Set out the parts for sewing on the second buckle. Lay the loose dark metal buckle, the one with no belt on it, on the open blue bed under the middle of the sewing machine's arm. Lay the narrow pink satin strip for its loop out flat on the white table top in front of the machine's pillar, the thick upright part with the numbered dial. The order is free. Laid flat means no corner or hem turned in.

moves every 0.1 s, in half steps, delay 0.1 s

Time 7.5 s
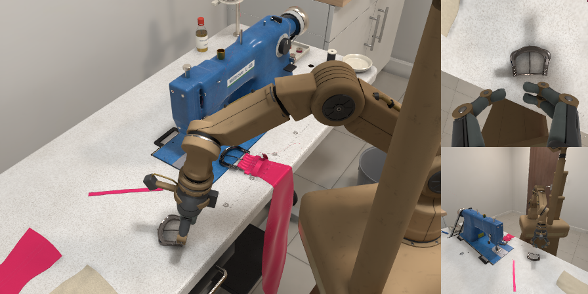C541 R480674389480598501516503599023t500481608i510518609m490518609e540596388

R484516505499502494500
R475524505499500491500
R471528506500498488500
R474528504499500491500
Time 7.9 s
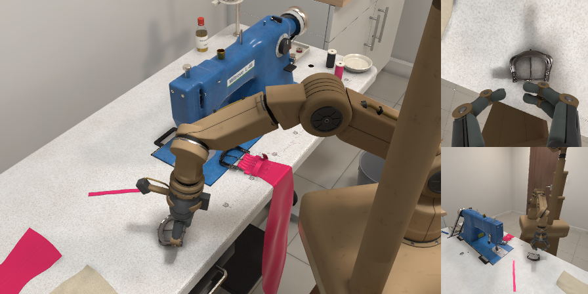C541 R476677389485599501517502599023t500481608i510518609m490518609e536603388

R481526504499500494500
R489522504
R497520502500500500500
R501520502
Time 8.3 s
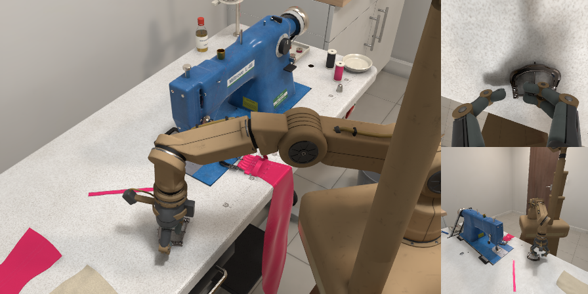C541 R472683390491600500517501599023t500481608i510518609m490518609e530618389

R501518502
R501510502
hold
hold
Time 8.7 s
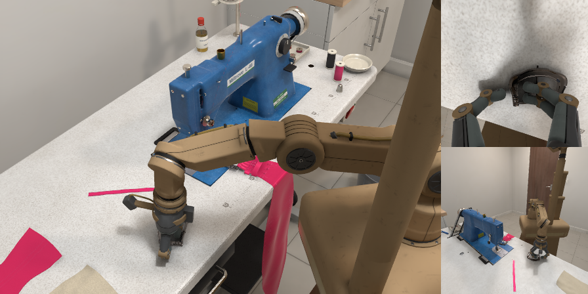C541 R471686390491600501517501599022t500481608i510518609m490518609e529620388

R504508502
R507514503
hold
Rm500503503
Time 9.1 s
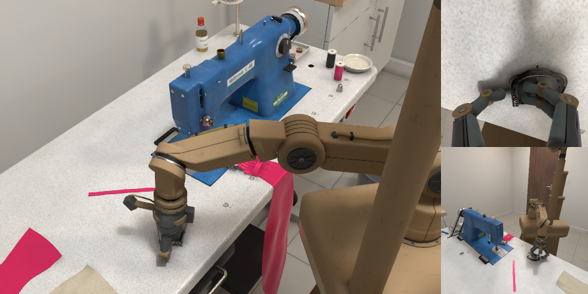C541 R472687390491600501517500599022t500481608i510518609m490516607e530620388

hold
Rm500504504
R503510501
R503506501m500505505
R503502501t500503500i500497500m500501504
Rt500505500i500495500m500497502
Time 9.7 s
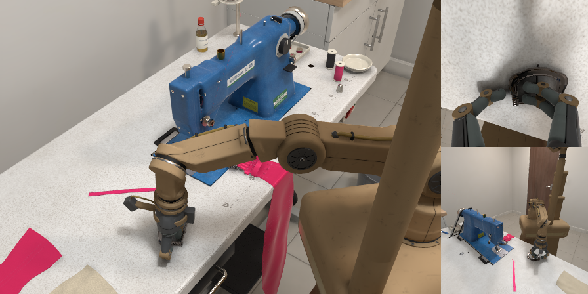C541 R472687390491600502517500599022t500481608i510518609m490517608e530620388

Rt500505500i500495500m500496501
Rt500504500i500495500m500495500
Rt500503500i500495500m500496500
R501504502t500503500i500495500m500496500
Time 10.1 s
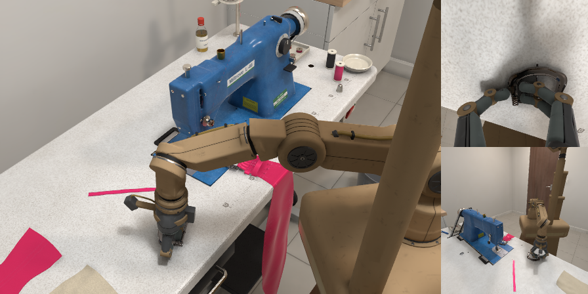C541 R472686390491600501517500599012t500487608i510512609m490514609e530619388

Rt500501500i500495500m500496500
Rt500498500i500495500m500495500
Ri500500499
Rm500495500
Rm500495500
hold
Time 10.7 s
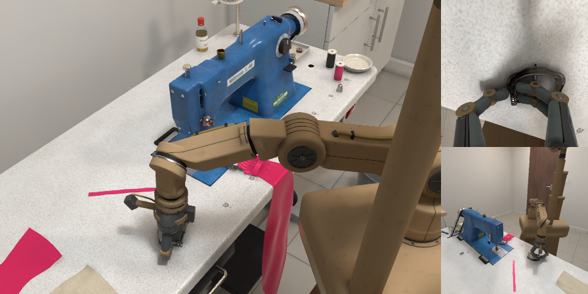C541 R472686390491600501517500599010t500485608i510509609m490511609e530619388

Rm500495500
Rm500495500
Rm500495500
Rt500505498i500498499m500498499
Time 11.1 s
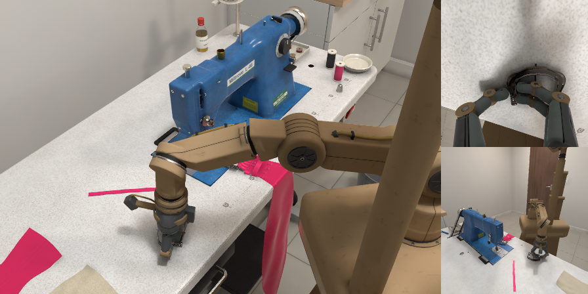C541 R472686390491600501517500599009t500485609i510509609m490507609e530619388

hold
R502496499i500498499
R503486501i500498499
R502480503t500505498i500496499m500496499
R504476502t500505498
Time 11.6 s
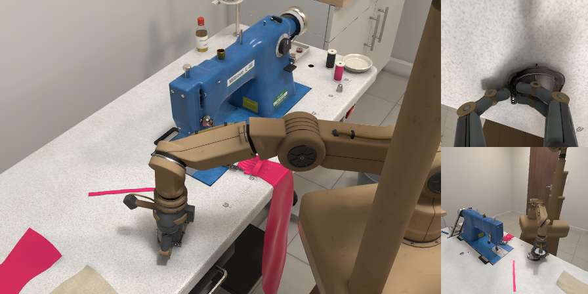C541 R472685390491600501517501599005t500488608i510508608m490507609e530618388

R505474501499496503500t500504498i500497499m500497498
R509472504500494504500t500500501i500500501m500499501
R510462506502490508500t500503502i500498501m500499501
R514454508502486511500i500498502m500499502
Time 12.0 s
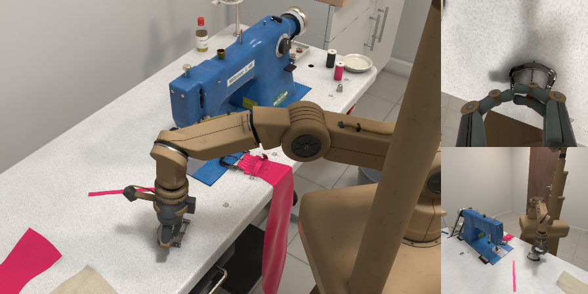C541 R472679390489599500514501599000t500493606i510505608m490504607e531612389

R514468508502488508500t500504501
Rt500505496i500495497m500495497
Rt500511491i500490493m500489493
Rt500512490i500489492m500489492
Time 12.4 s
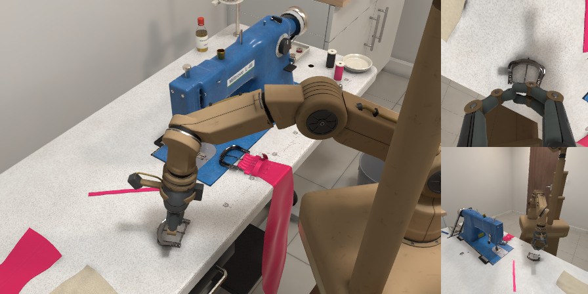C541 R474673391483599501507500600000t500495608i510503609m490503609e535603389

R501504502500502500500t500508493i500493495m500493495
R497514499501506497500t500497500i500504500m500505500
R495522496501508495500t500485503i500514502m500516502
R493524497503508493500t500482504i500515502
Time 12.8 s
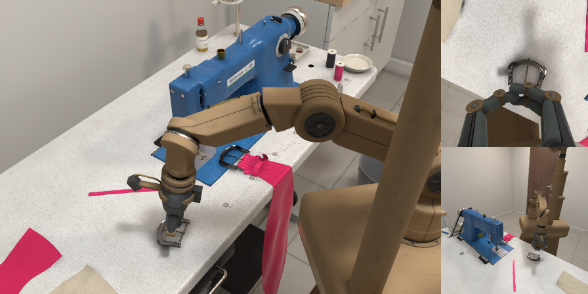C541 R474674391485599502509500600000t500498605i510501607m490500607e534605389

R493522497503508493500i500515502m500515502
R495524496502506496500i500509501m500508501
R499526498501504497500t500498500
R500524500501504497500i500501500
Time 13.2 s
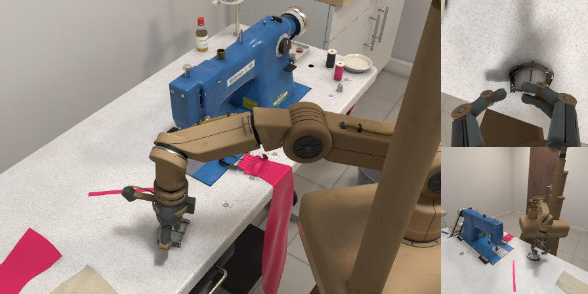C541 R472680390489599505514497599021t500481608i510517609m490517609e531614387

R503522501
R504522500500500500500
R512516497500498496500
R521506492500496493500
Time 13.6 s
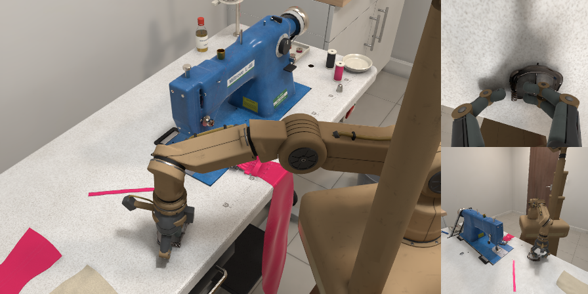C541 R472685389491599505516496599023t500481608i510518609m490518609e530619387

R524500490499494491500
R527498491499492491500
R524498493500494493500
R518500494499496494500
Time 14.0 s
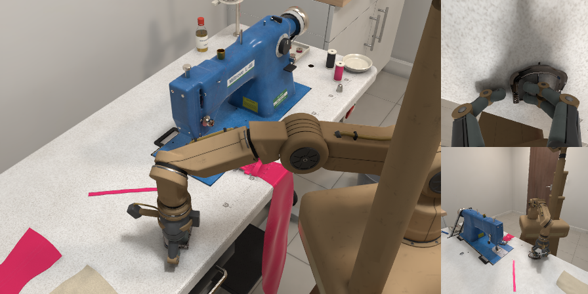C541 R476686387497600505511495599023t500481608i510518609m490518609e530617386

R510502497500498496500
R503504501
R501504502
hold
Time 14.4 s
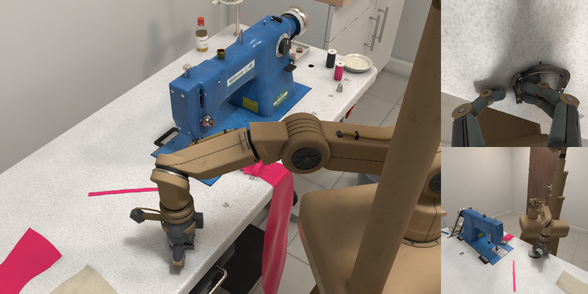C541 R478687386500600506509494599023t500481608i510518609m490518609e530617385

hold
R502502503494500501500t500500501
R500504504489500502500
R499504503491500501500
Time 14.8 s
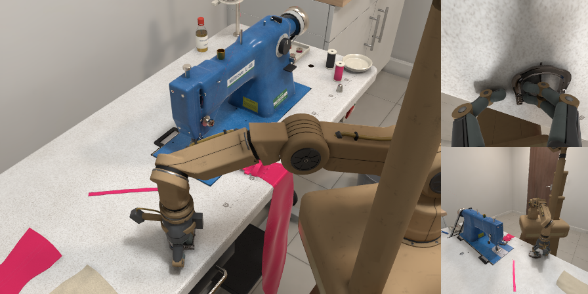C541 R478687386500600504509496600023t500481608i510518609m490518609e530617386

hold
R501504502
hold
Rt500502500i500498500m500498500
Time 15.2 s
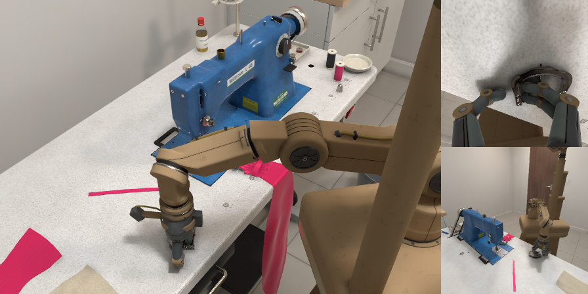C541 R478687386500600500509500600022t500481608i510518609m490518609e530618387

Rt500505500i500495500m500496500
hold
Ri500495500m500496500
Rt500503500i500495500m500496500
Ri500495500m500496500
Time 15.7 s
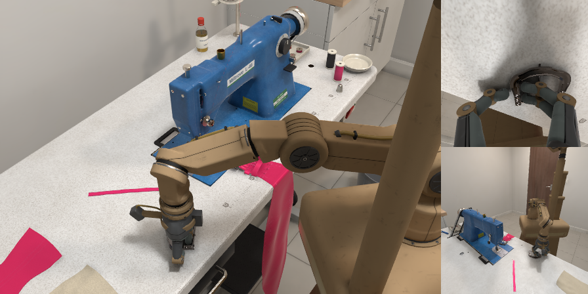C541 R478687386500600501509499600015t500486608i510515609m490516609e530618387

Rt500503500i500501500m500496500
Rt500503500i500501500m500501501
Rt500503500
Rt500503500
Rt500503500
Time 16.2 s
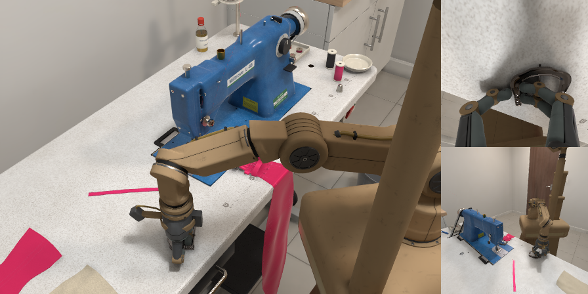C541 R478687386500600500509500600009t500490608i510514609m490514609e530618387

Rt500503500
Rt500504496i500495498m500495498
Rt500510492i500489495m500489495
R502502503t500515487i500485491m500485491
R503494501i500486492m500487493
R503486501m500486493
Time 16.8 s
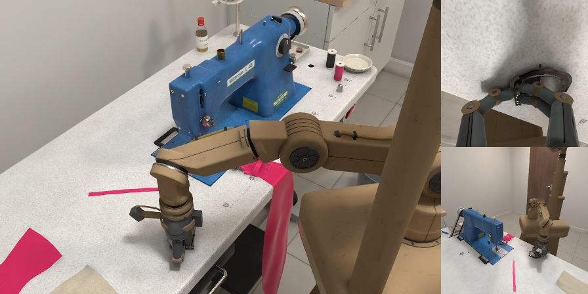C541 R478687386500600500509500600006t500492607i510512608m490513608e530618387

R503480501t500514490i500487494m500488494
R504476502t500510493i500490496m500491496
R505474504500498504500
R506472506501494509500
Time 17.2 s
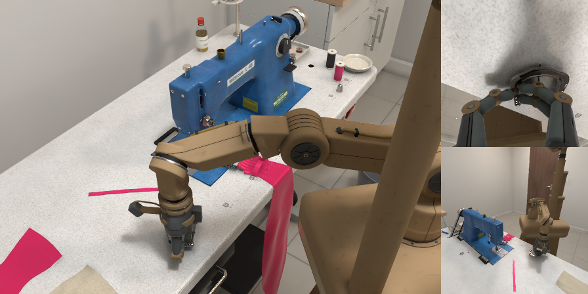C541 R478683386500600500509500600005t500492607i510512609m490512608e530616387

R509464507501490513500t500512491i500488493m500489494
R511456510500486516500t500510493i500490494m500491495
R517452520502484520500
R528452532507482519500t500509494
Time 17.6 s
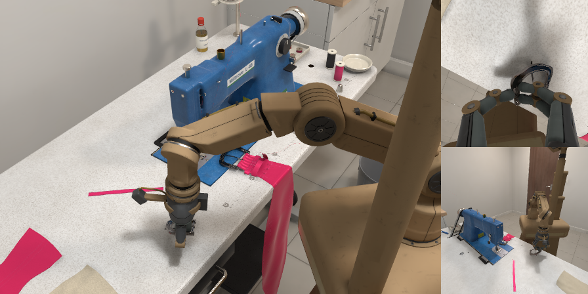C541 R478675387490600500502500600004t500493607i510512609m490512609e536603387

R542460547510478513500
R551472563511478507500t500511493i500488492m500490494
R557482573511480503500t500512491i500487491m500488493
R559488576512480500500t500514490i500485490m500487492
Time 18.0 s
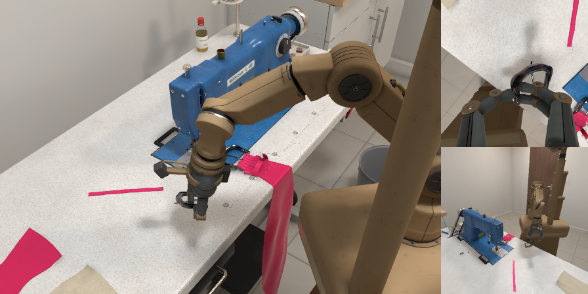C541 R486666398478597504486493599004t500493607i510512609m490512609e547588391

R562490577513480499500
R562490577515482498500i500484489m500486491
R560488578514482496500
R560488578514482496500
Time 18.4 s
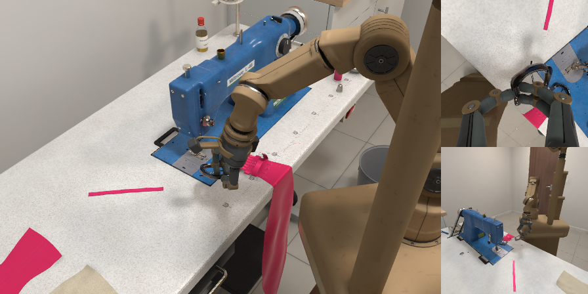C541 R499664414476597509472484595004t500493607i510512609m490512609e557581396

R560490578514480496500
R560492578514480496500
R555496581516478495500
R552502583515474494500
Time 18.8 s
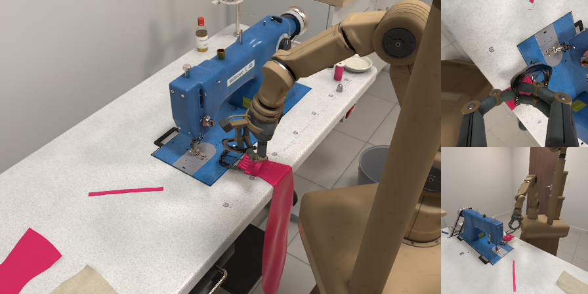C541 R512661432475596515458475587004t500493607i510512609m490512609e565578400

R548508585515470491500
R545512587514470489500
R539516586512470488500
R532518581510470489500
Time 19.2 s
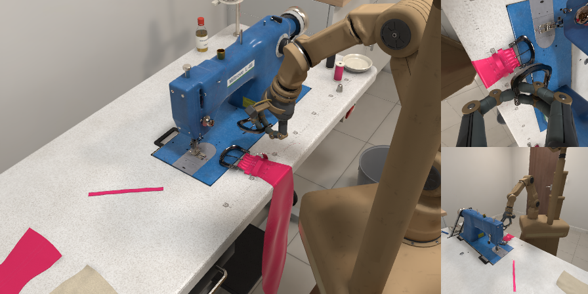C541 R523662450476595520439469573004t500493607i510512609m490512609e568579407

R516524574509476492500
R499530566506482494500
R483532550501488497500t500514491i500483488
R472532535497496499500
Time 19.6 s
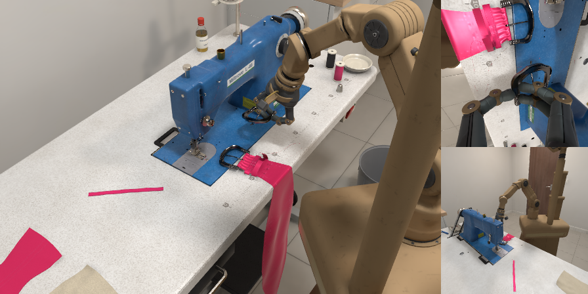C541 R526667466478595520424470558004t500493607i510512609m490512609e565586417

R473526525496500500500
R481518516
R491508508
Rt500512493i500484488m500486492
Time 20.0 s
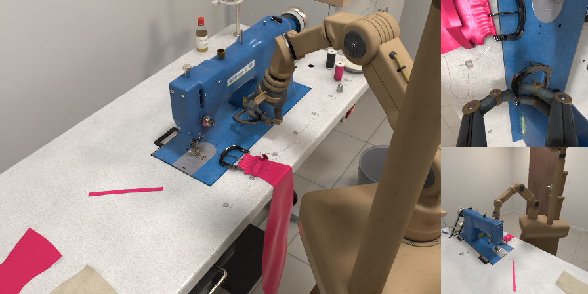C541 R521673472478596517423472558004t500493607i510512610m490512609e561594424

Rt500509496i500487490m500489494
hold
hold
hold
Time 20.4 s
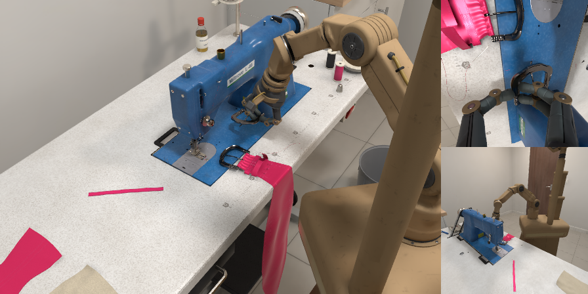C541 R520673472478596518423472557004t500493607i510512609m490512609e560594424

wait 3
R496510505
R489520509497500499500
R486526511
R487528513499498498500
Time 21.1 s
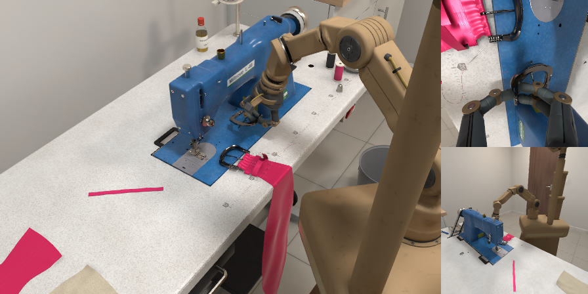C541 R519676473478596516423472558004t500493607i510512609m490512609e559597425

R492522510499500498500i500486489m500489493
R496518505499500498500t500511494i500485488m500487492
R498518504498500497500t500509496i500487489m500489493
R498518504
